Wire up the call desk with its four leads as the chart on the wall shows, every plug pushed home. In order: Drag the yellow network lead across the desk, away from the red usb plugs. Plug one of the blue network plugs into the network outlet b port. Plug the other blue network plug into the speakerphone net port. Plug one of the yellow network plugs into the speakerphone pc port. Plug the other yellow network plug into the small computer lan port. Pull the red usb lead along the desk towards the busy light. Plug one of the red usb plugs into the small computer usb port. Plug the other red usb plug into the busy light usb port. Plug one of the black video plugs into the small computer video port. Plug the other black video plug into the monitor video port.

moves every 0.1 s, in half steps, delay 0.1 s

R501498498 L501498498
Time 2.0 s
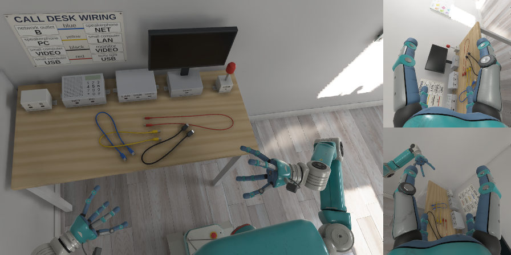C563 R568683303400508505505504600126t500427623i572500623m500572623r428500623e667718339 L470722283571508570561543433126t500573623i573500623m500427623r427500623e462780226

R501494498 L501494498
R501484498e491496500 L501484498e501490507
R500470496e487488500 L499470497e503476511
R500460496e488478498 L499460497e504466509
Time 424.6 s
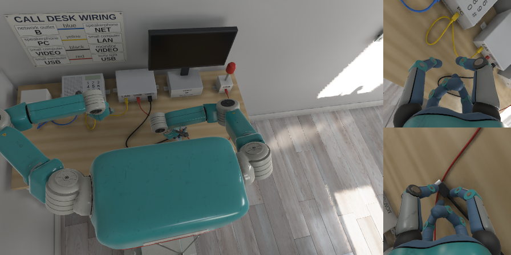C563 R529792380547587518419550469000t500470623i516500623m500483579r484500623e574732381 L444756383494595530481469593000t500530623i522500623m500517579r478500623e382700335

hold
hold
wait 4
R499506498500496500500
R499516498500494500500
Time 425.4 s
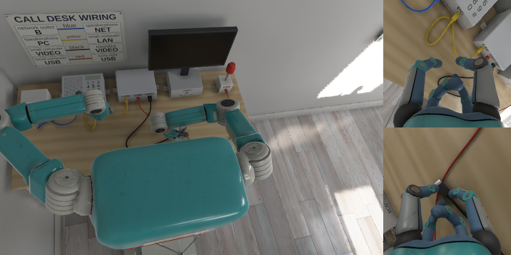C563 R529792380547587518419550469000t500470623i513500623m500483579r486500623e574732381 L444756383494595530481469593000t500530623i522500623m500517579r478500623e382700335

R500518496500494500500
R501514497
hold
hold
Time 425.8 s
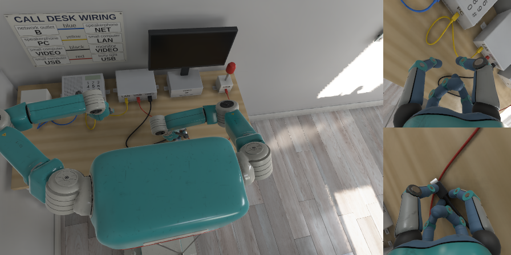C563 R529796380546586520421550466000t500470623i513500623m500483579r486500623e574733380 L444756383494595530481469593000t500530623i522500623m500517579r478500623e382700335

R499498498
hold
Rr508500499
Ri493500500r518500490
Ri480500489r521500487
Ri481500489r518500487
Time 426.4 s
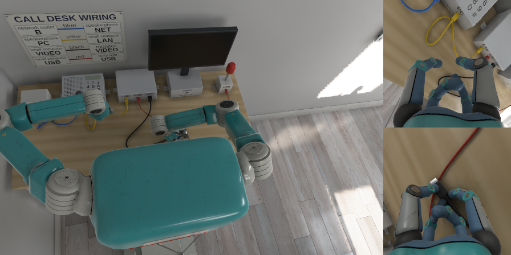C563 R529796380546587520421550466000t500470623i513500623m500483579r492500622e574733380 L444756383494595530481469593000t500530623i522500623m500517579r478500623e382700335

Rt500501500r519500484
Rt500502500
Rt500503500
Rt500504500r518500486
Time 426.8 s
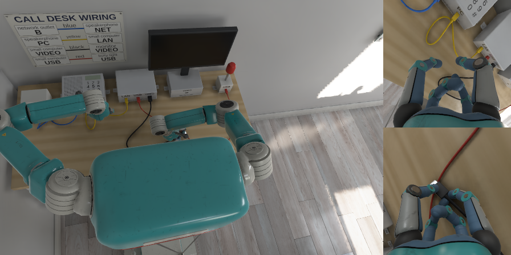C563 R529796380546587520421550466000t500470623i512500623m500483579r496500619e574733380 L444756383494595530481469593000t500530623i522500623m500517579r478500623e382700335

Rt500505499
Rt500506499
hold
hold
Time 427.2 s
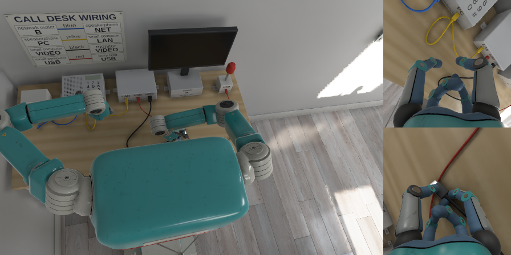C563 R529795380546586520421550466000t500471623i512500623m500483579r496500619e574733380 L444756383494595530481469593000t500530623i522500623m500517579r478500623e382700335

R500492500
R500484500
R499472503t500498500
R498462505t500496499
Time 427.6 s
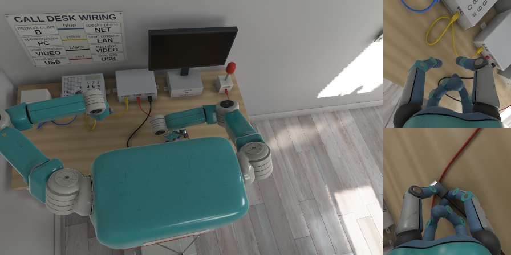C563 R528794380546587520420550466000t500473623i512500623m500483579r496500619e574733380 L444756383494595530481469593000t500530623i522500623m500517579r478500623e382700335

R499460507t500494499
R500462509e499474513
R500476504t500498499e497478512 Le499508498
Rt500503499r517500487
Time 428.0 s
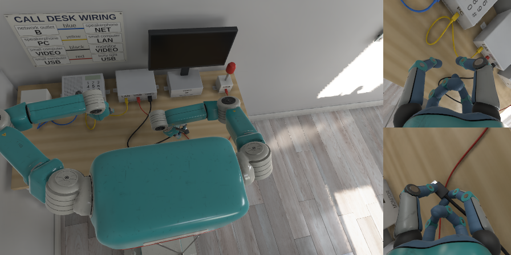C563 R528786382546587520420550466002t500468622i512500623m500483579r497500618e574729383 L444756383494595530481469593000t500530623i522500623m500517579r478500623e382700335

hold
hold
hold
R501492506495490498500e498478510
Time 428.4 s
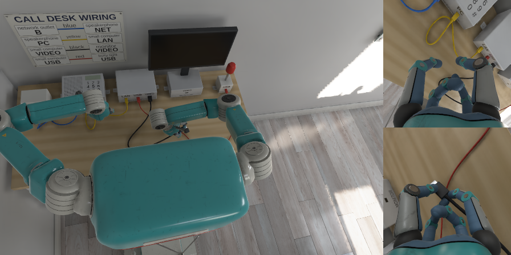C563 R528786382546587520420550466000t500469622i512500623m500483579r497500618e574727384 L444756383494595530481469593000t500530623i522500623m500517579r478500623e382701335

R503486516489480496500e497458519
R506482524487474495500e497448523
R508484527484470494500e499448522
R506488528483468492500e496458517
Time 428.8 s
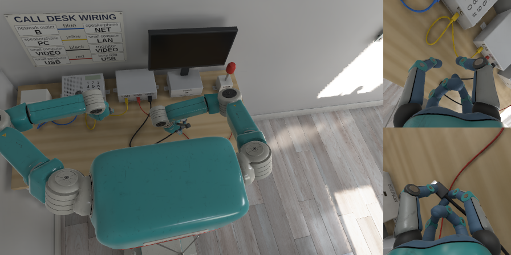C563 R529784385546587520427549453000t500469622i512500623m500483579r497500618e573720387 L444756383494595530481469593000t500530623i522500623m500517579r478500623e382701335

R505490526485468491500e492462512
R505494526484468489500e490460511
R504496529486470489500e488470507
R504498529488470488500
